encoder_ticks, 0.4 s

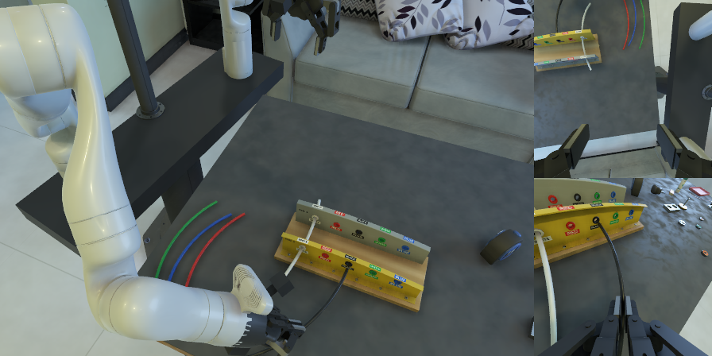R joints -17 48 12 89 -70 54 141, 687 -393 58, 47 50 -73, 86 -46 24, 5. L joints 38 31 1 47 -6 101 51, 464 -12 348, -3 -8 -100, -100 -2 4, 85. Camera 786 -621 741, -36 55 -76, 84 54 -1
1851,2592,2184,3059,1253,2661,3651,5,2478,2397,2061,2578,1984,3202,2625,85

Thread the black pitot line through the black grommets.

1857,2591,2186,3059,1259,2662,3637,0,2478,2397,2061,2578,1984,3202,2625,85
